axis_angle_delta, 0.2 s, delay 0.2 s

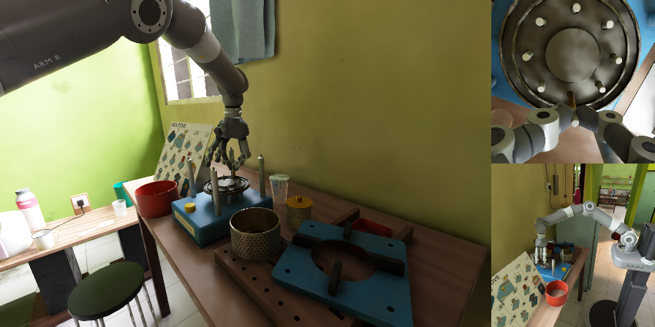R 739 132 171, -2 9 -100, -24 97 9, 0, tips 0 -12 174, 30 94 176, 0 11 177, -30 95 176. Base. Camera 233 -449 400, 67 69 -28, 70 -71 -7

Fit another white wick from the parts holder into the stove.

position: 0.1 -0.1 -1.3; rotation: -0.78 0.16 -0.61 0.8; thumb: 0.0 2.5 -1.3; index: 0.0 0.0 0.0; middle: 0.0 -4.1 -2.6; ring: 0.0 -0.1 0.1
base: 0.0 0.0 0.0
